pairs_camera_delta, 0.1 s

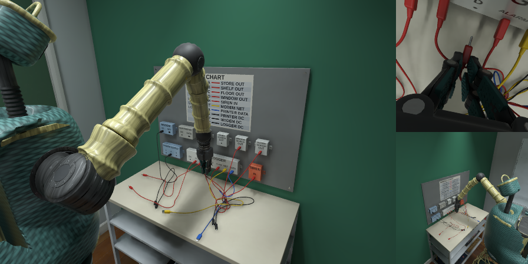R 48 219 1288, 8 90 42, 85 16 -50, 11. Camera 766, -2 -94 -34

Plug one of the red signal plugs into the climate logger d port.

position x=+4 y=+0 z=+6 rotation rx=+0.4 ry=-0.1 rz=-0.3 grip=-11
